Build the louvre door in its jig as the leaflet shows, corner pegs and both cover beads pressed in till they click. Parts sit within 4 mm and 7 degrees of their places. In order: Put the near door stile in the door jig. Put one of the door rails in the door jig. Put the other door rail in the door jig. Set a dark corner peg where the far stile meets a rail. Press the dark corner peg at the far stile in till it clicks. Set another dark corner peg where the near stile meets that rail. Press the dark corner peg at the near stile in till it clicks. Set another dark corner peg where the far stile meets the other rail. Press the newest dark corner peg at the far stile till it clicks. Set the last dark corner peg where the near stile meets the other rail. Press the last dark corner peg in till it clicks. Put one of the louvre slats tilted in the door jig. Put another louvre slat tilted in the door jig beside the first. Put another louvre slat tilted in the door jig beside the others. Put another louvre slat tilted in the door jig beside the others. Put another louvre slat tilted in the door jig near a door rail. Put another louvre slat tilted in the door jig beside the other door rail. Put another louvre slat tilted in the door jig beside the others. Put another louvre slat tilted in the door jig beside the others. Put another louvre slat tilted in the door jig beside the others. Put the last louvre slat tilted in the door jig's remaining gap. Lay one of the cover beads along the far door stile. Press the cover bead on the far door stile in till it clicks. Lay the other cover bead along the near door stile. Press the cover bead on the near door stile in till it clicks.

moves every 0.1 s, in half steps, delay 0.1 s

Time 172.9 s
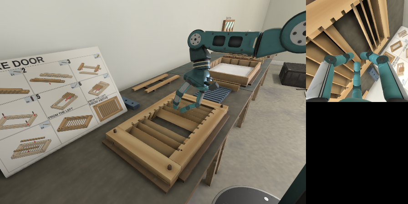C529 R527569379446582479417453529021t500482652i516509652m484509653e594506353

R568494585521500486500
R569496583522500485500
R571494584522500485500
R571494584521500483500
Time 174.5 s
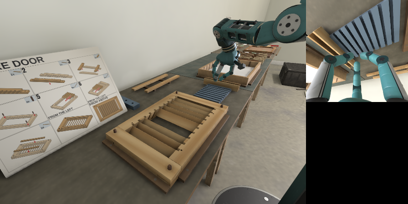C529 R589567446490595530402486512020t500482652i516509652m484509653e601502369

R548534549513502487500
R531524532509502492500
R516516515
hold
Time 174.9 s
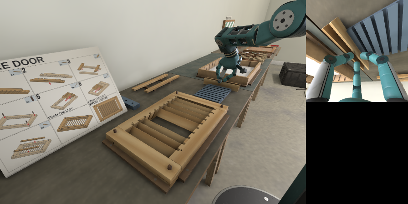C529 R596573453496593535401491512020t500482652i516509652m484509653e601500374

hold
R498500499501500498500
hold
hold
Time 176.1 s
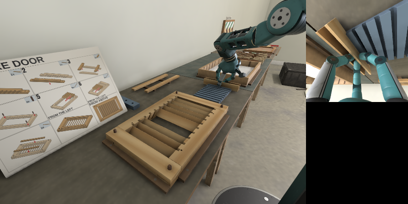C529 R596577454496593536401491512011t500487652i513507653m489507653e601498376

Rt500504500
Rt500505500i500500499m506497499
Rt500505500m505497499
Rt500505500
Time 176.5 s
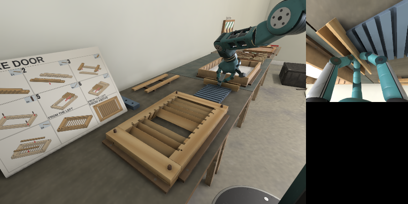C529 R596577454496593536401491512006t500492653i514508653m493504654e601498376

Rt500504497i492495496m508495495
Rt500509494i485491492m515491490
Rt500514491i480488488m520488485
R500498500t500510494i485491491m516491489
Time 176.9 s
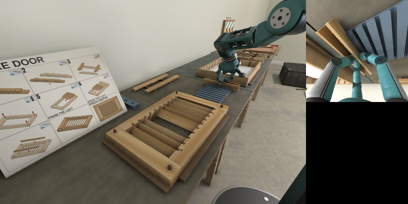C529 R596577454496593536401491512002t500493652i512507652m494503653e601498376

R498488499t500509495i487492493m514492491
R492476497
R483464489499500502500
R472460478496500505500
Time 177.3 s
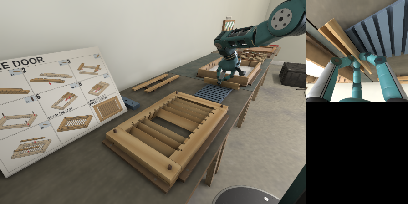C529 R595573453496593536401491512002t500493652i513507652m494503653e601500374

R451468456490500510500
R435480438485498516500t500510494i485491491m515491489
R426490426482498519500t500512493i483490490m517490488
R423490423481498521500t500513492i481489488m519489486
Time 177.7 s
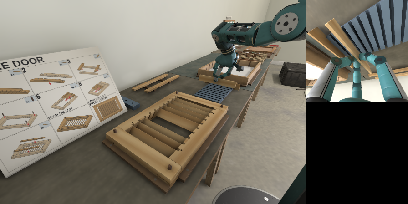C529 R582568441487595528402483513002t500493652i512507652m494503652e600503368

R421490422481498521500
R423490423481498521500
R424492422479498519500
R424494422478498521500
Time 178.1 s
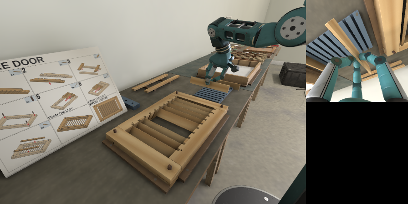C529 R566566425473595515405471515002t500493651i512507652m494503652e598504362

R424496419480498522500
R425498420481498521500
R427502419481498518500
R428506417481500518500
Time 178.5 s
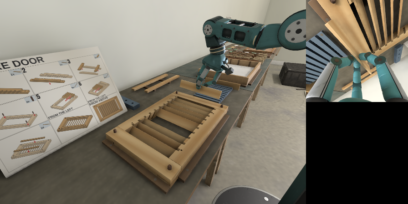C529 R550565408461592502410461518002t500493651i512507652m494503652e597506357

R429506416481500518500
R432506415479500517500
R435504415478500515500
R436504413477500513500
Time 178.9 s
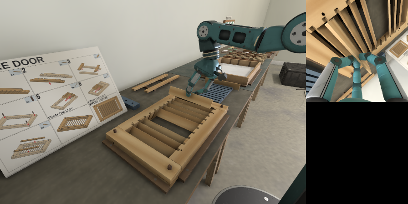C529 R536566390450586490415454524002t500493651i512507652m494503652e596506354

R435506412477502510500
R436510413478502508500
R441520420479502507500
R450526432482500506500
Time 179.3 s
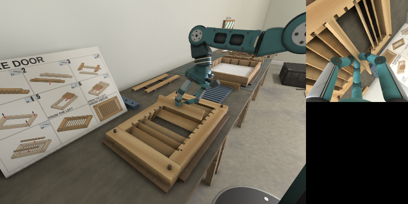C529 R523568372446581478418454532002t500493651i512507652m494503652e592506351

R465524454488500506500
R478518473492500504500
R492510488
R498504496t500508495i487493492m513492491
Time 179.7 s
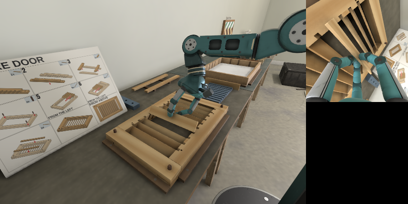C529 R517572365444578473419454535002t500493651i512507652m494503652e589505351

hold
hold
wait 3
R502504507503502500500
R506506512504504498500
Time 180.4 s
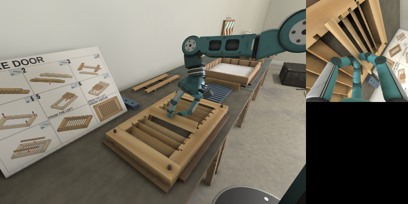C529 R518572365444578473419454535002t500493651i512507652m494503652e590505351

R504506511504504498500
R501504508503500500500
R499504504503496502500
R501504506503496502500
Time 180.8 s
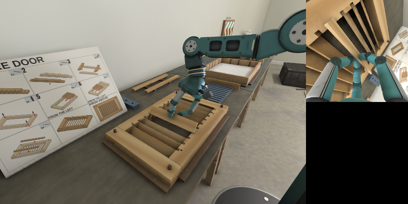C529 R518574367444579476419453535002t500493651i512507652m494503652e590505351

R502504501503498502500
R500504497
R498506493499500502500
R497508495496500502500
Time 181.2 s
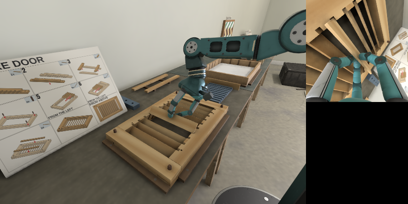C529 R518574367443578476419451533002t500493651i512507652m494503652e590505351

R494514495491500508500
R493518492486500512500
R493520489487500510500
R490518490
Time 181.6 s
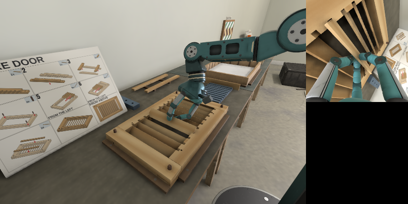C529 R517577366439574471421450536002t500493651i512507652m494503652e590505352

R489518488498500503500
R490516487
R495510491
hold
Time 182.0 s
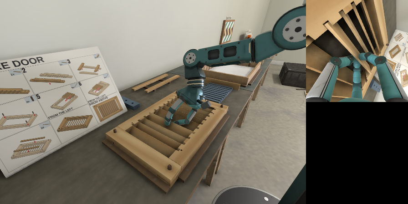C529 R515581363437571469423449538002t500493651i512507652m494503652e587504353

hold
hold
Rt500504498i493496497m507496496
R498498499t500499500i499500500m501500500
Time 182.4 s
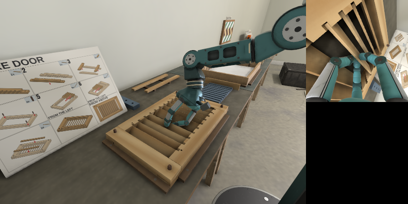C529 R515581363437571469423449538002t500493651i513507652m494503652e587504353

R497496498i501500500m499500500
Rt500499500i501501500m499501500
Rt500498499i502501499m498501499
Rt500498499i502501499m498501499
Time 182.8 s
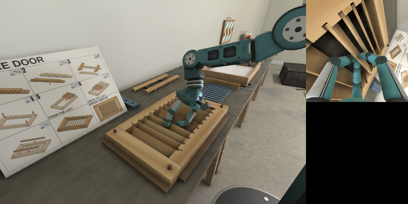C529 R515581363437572469423449538006t500491652i514508652m492504653e587504353

Rt500492500i505503500m491505499
Rt500491501i504502501m490506500
R498498499t500491501i501501501m491505500
R503494502t500496501i499499500m496502500
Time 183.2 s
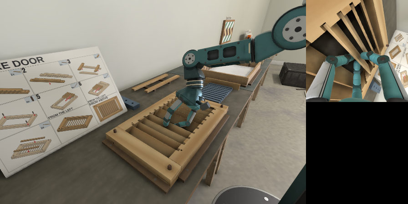C529 R514580363437571469423449538021t500482652i518510652m484509652e587504353

R508486509t500500501i498499500m501500500
R516474518t500502500
R524458527
R533448542505500497500
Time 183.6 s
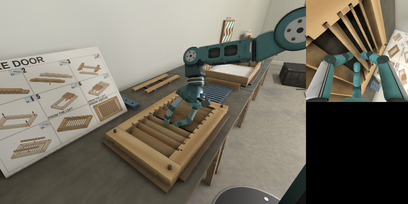C529 R516577365437571469423449538022t500481653i516510652m483510652e590505353

R541448558513500493500
R550458573519500489500
R555470582523500487500
R561484587524500486500
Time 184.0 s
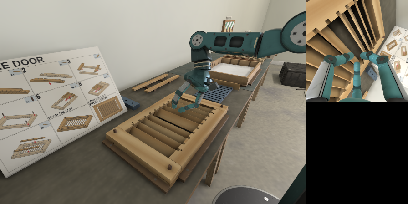C529 R526567378441577476420449533021t500481652i516509652m484510652e594506353

R564492587524500486500
R567496586523500487500
R568496585522500485500
R571496584521500483500
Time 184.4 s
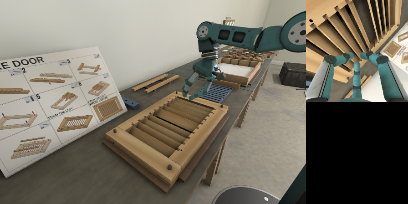C529 R539565396449585489416452525021t500481652i516509652m484510652e597506356

R569494583521500483500
R572492583519502482500
R573490581521502481500
R573490579519500479500
